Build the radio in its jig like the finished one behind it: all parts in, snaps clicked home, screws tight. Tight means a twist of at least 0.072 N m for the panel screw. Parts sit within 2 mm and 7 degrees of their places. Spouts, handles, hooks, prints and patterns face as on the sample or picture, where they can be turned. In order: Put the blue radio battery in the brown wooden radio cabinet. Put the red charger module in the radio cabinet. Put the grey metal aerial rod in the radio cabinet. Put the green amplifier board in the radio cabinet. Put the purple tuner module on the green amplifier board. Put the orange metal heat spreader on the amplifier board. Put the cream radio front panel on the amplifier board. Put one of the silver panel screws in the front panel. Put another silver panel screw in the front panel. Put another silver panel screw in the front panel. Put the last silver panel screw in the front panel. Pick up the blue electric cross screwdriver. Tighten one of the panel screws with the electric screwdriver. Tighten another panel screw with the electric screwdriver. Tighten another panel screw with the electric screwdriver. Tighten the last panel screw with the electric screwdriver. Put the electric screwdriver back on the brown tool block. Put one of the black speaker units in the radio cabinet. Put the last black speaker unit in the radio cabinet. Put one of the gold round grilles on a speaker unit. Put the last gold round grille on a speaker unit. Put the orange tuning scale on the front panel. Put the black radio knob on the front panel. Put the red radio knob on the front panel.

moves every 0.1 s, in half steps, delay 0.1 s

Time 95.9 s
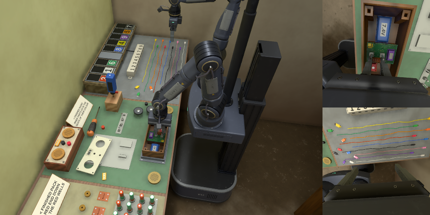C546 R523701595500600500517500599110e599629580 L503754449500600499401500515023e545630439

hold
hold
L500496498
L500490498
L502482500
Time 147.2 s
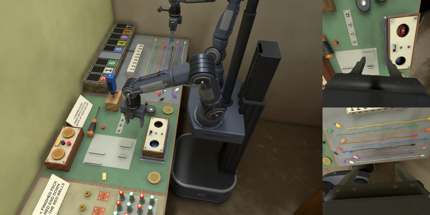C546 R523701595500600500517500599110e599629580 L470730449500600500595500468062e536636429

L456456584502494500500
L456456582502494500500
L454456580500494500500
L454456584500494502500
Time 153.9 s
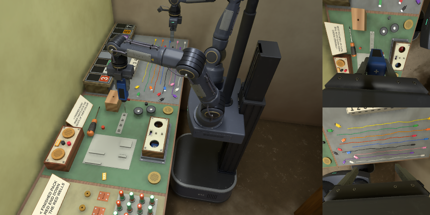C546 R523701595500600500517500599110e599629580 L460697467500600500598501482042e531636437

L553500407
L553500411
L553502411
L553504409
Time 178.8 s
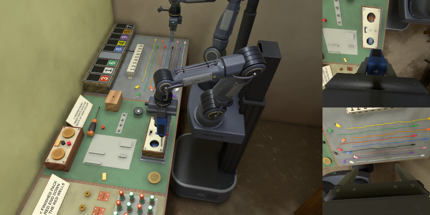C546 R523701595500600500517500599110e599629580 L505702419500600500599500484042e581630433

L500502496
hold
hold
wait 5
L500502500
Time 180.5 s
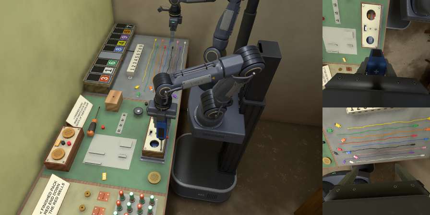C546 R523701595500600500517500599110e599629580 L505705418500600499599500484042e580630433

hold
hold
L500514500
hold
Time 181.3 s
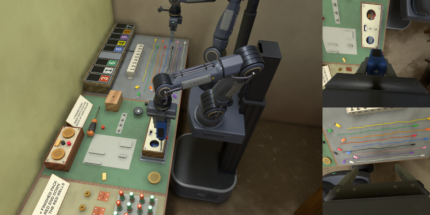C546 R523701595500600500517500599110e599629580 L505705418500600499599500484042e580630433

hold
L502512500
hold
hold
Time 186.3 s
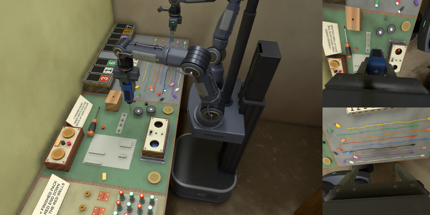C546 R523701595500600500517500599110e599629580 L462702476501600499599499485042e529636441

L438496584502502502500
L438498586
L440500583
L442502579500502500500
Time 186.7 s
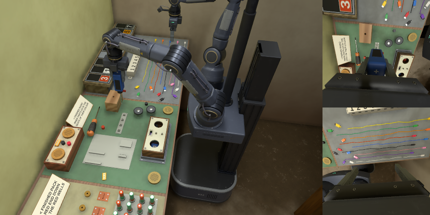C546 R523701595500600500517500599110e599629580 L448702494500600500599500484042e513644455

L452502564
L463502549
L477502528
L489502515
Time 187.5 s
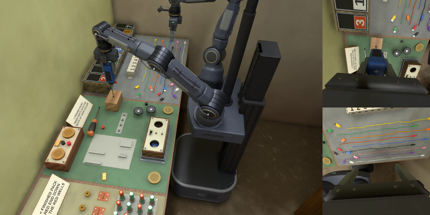C546 R523701595500600500517500599110e599629580 L437704509500600500599500483042e503654468

L502498498
hold
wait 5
L502496496
hold
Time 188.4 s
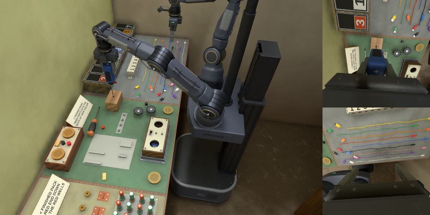C546 R523701595500600500517500599110e599629580 L437704509500600500599500483042e503654468

hold
hold
L504502498
L504506496
L504508496
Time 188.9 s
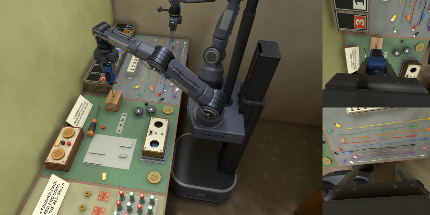C546 R523701595500600500517500599110e599629580 L437704508500600500599500483042e503653468

L502510496
L502508498
L502504498
L502502500
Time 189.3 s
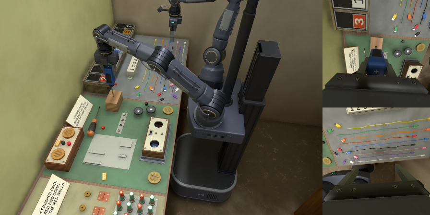C546 R523701595500600500517500599110e599629580 L437707508500600500599500483042e503653467

L502500498
L502500498
hold
hold
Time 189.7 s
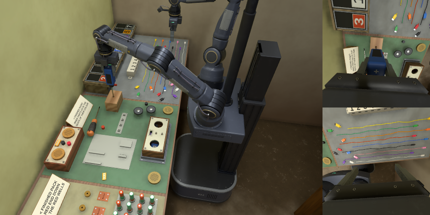C546 R523701595500600500517500599110e599629580 L437708508500600500599500483042e503653466

L502506498
L502516498
L502534498
L502546498
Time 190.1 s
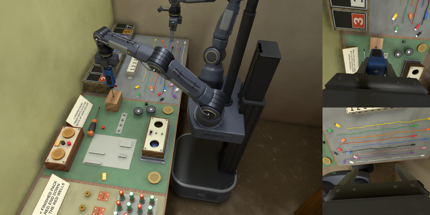C546 R523701595500600500517500599110e599629580 L437711508500600500599500483042e503653466

L502542498
L502534498
L502520498
L502512498
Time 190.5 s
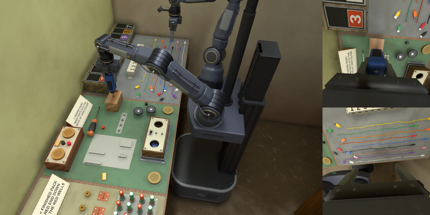C546 R523701595500600500517500599110e599629580 L437720508500600500599500483042e502655465

L502504498
L504502498
L502500498
hold
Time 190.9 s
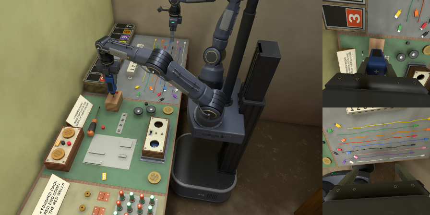C546 R523701595500600500517500599110e599629580 L437722508500600500599500483042e502655464

hold
L502500498500500502528
hold
hold
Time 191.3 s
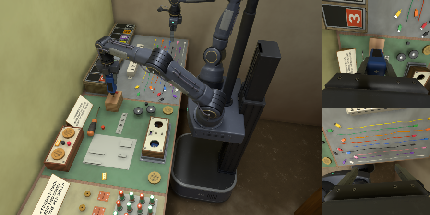C546 R523701595500600500517500599110e599629580 L437722508500600500599500483042e502655464

hold
hold
L502498500500500500500
hold
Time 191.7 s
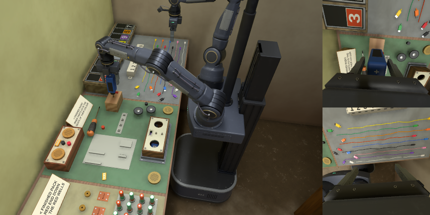C546 R523701595500600500517500599110e599629580 L437722508500600500599500483070e502655464

hold
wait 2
L502488498
L502470498
L502446498
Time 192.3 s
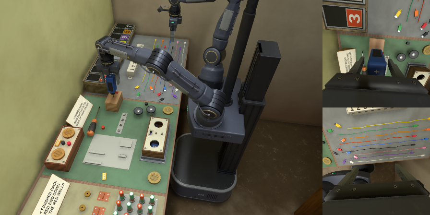C546 R523701595500600500517500599110e599629580 L437720508500600500599500483070e502654465

L502426498
L511428495500504500500
L525446486500510500500
L548470476500518500500e532466459
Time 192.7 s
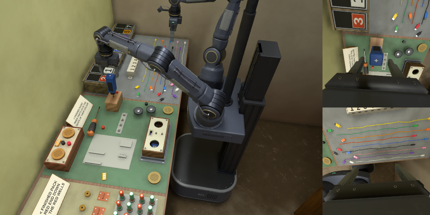C546 R523701595500600500517500599110e599629580 L438708508500600500598500482070e504652466

L572494465500528500500e546454434
L584516458500534500500
L586536458500534500500
L580556459500532500500
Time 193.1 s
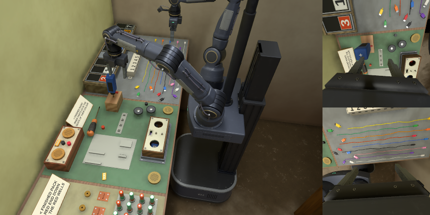C546 R523701595500600500517500599110e599629580 L453707500499600500592500461070e517641450

L572570465500528498500
L561582470500524498500
L550588477500520500500
L540596482500516500500
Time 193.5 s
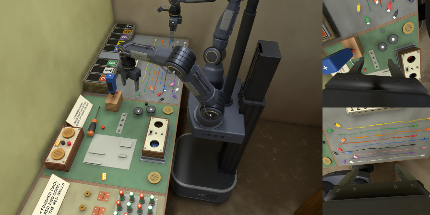C546 R523701595500600500517500599110e599629580 L468723493500600500582500443070e523639443

L527594487500512500500
L519588490
L513568495500504500500
L506546499
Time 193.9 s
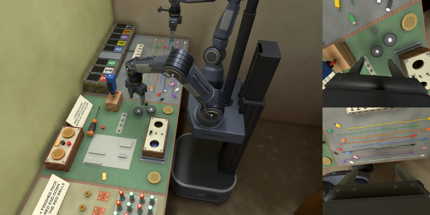C546 R523701595500600500517500599110e599629580 L473743491500600500578500438070e518642443

L504530498
L500516498
L502508498
hold
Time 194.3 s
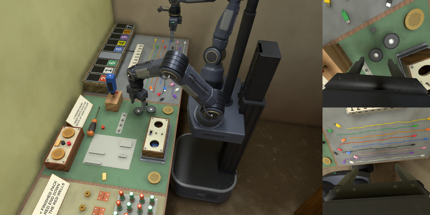C546 R523701595500600500517500599110e599629580 L473749490500600500578500437070e516643444

L502500500
hold
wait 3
L500502498
L502508500
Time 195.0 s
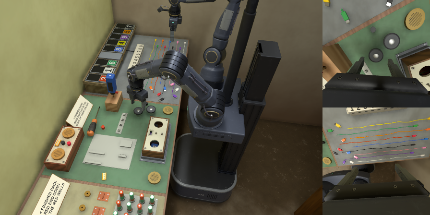C546 R523701595500600500517500599110e599629580 L473749490500600500578500437070e515643444

L502526500
L502542500
L502540500
L502526500
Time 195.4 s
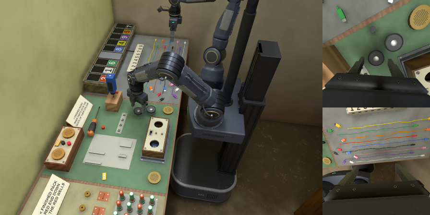C546 R523701595500600500517500599110e599629580 L473757491500600500578500437070e511646446

L502514500
L502508498
L502506498
L500504500
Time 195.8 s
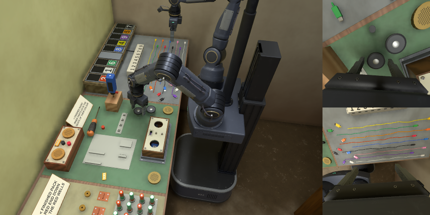C546 R523701595500600500517500599110e599629580 L473759491500600500577500437070e510647446

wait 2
L502498498
hold
L502498498500500500460
L502498500500500500460
L502498500500500500460
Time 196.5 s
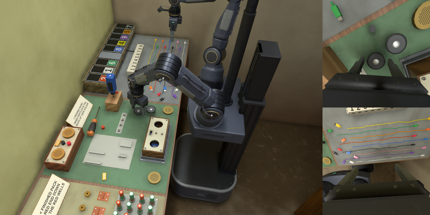C546 R523701595500600500517500599110e599629580 L473759491500600500578500437070e510647446

hold
L502500498500500500460
L502500498500500500490
L502498498500500500490
L502492498500500500490
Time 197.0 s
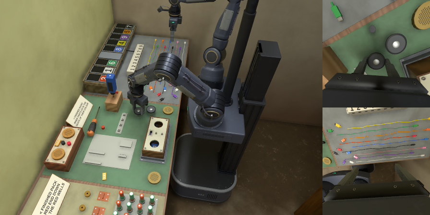C546 R523701595500600500517500599110e599629580 L473759491500600500578500437052e510647446

L502480498
L505460486502496500500
L511442471500492500500
L523438444500486500500
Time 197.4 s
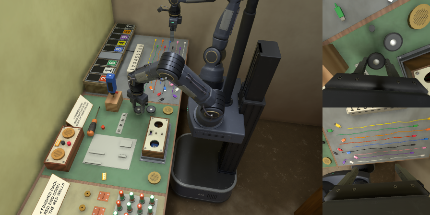C546 R523701595500600500517500599110e599629580 L474752488500600500579500439052e516643443

L531444423500482500500
L537454409500480500500
L537464405500478500500
L538472399500476500500
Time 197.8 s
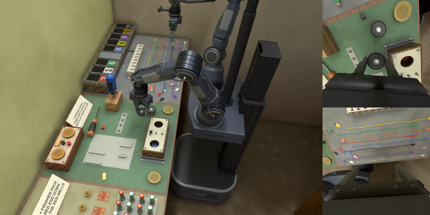C546 R523701595500600500517500599110e599629580 L481742470499600500587501451052e533636433

L540478399500476498500
L540484399498476498500
L540488399498476500500
L540492401500476500500
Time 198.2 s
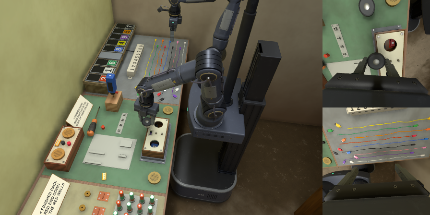C546 R523701595500600500517500599110e599629580 L489738448500600500595500468052e549632429

L537496407500476500500
L531504423498482500500
L524508440498486500500
L513508465500492500500
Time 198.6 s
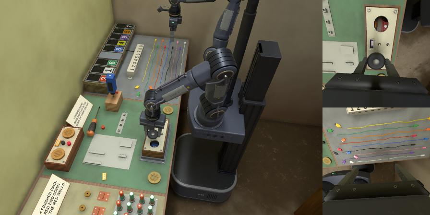C546 R523701595500600500517500599110e599629580 L496739431500600500598500482052e556631429

L508508481500494500500
L505506490
L504506496
hold
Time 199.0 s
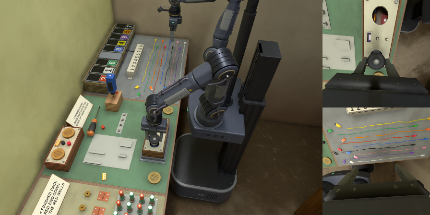C546 R523701595500600500517500599110e599629580 L497740428500600500599500484052e556631429

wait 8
L500498500
hold
hold
hold
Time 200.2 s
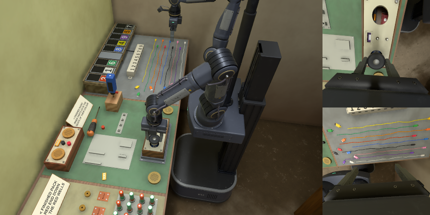C546 R523701595500600500517500599110e599629580 L497741428500600500599500484052e556631429

L502502500498500500500
L500508500
L500520500
L502530500
L502530500
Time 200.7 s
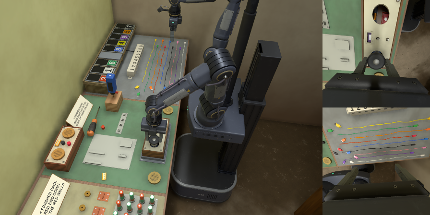C546 R523701595500600500517500599110e599629580 L496744428500600499599500484052e553632428

L502520500
L502512500
L502508500
L502506500
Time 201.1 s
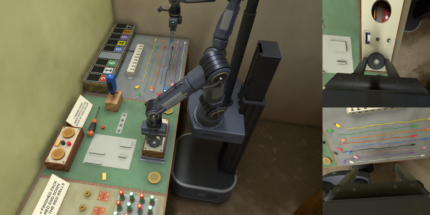C546 R523701595500600500517500599110e599629580 L496748429500600499599500484052e550632427

L502504500
hold
hold
L502500498500500500514
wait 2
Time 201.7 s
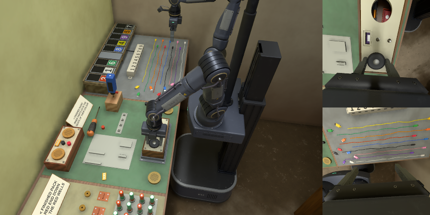C546 R523701595500600500517500599110e599629580 L496749428500600500599500484052e549633427

hold
L500500500
hold
L500492500
L500478500
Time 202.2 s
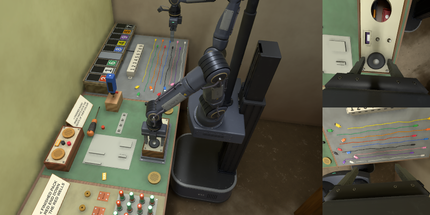C546 R523701595500600500517500599110e599629580 L497749428500600500599500484066e550633427

L501468510
L499464528
L497470554
L494480580
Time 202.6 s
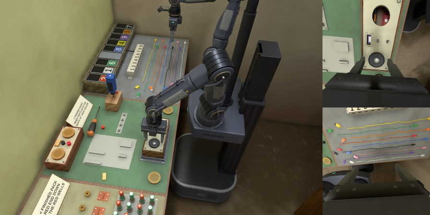C546 R523701595500600500517500599110e599629580 L496743431500600499599500484066e554631428

L493488598
L492496604
L492502602
L492506602
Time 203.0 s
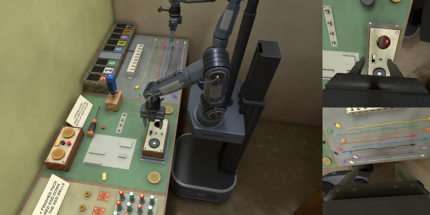C546 R523701595500600500517500599110e599629580 L494741450500600499599500484066e550631430

L492508604
L492510602502500500500
L492514602
L493518598
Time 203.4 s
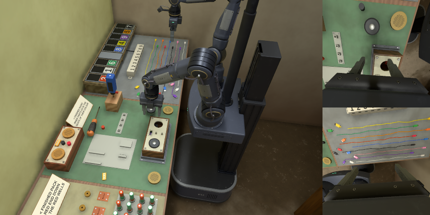C546 R523701595500600500517500599110e599629580 L492743475500600499599500484066e535634436

L496518586
L496516562
L498514540
L500512524
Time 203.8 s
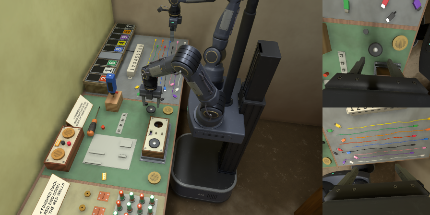C546 R523701595500600500517500599110e599629580 L491746490500600499599500484066e526637443

L501510512
L500506504
hold
L502500498
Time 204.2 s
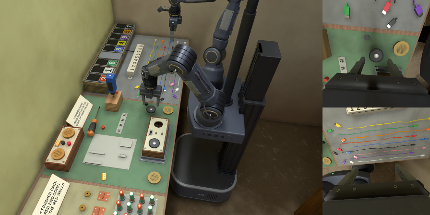C546 R523701595500600500517500599110e599629580 L491749494500600500599500484066e523638445

L502500498
hold
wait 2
L502502500500500500504
L502508500
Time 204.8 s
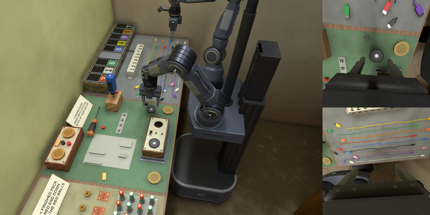C546 R523701595500600500517500599110e599629580 L491749494500600500599500484066e522638446

L502526498
L502542498
L502540498
L502526500
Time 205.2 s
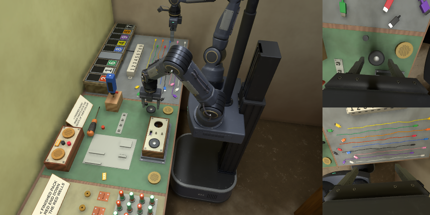C546 R523701595500600500517500599110e599629580 L491756494500600500599500484070e518641448

L502514500
L502510500
L502506498
L502504498
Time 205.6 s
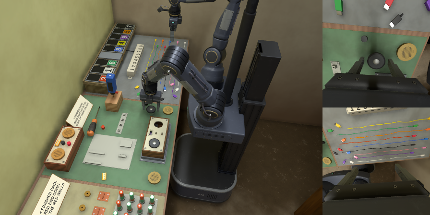C546 R523701595500600500517500599110e599629580 L491759494500600500599500484070e516642449

hold
hold
hold
L500498498502500500460
L500498498502500500460
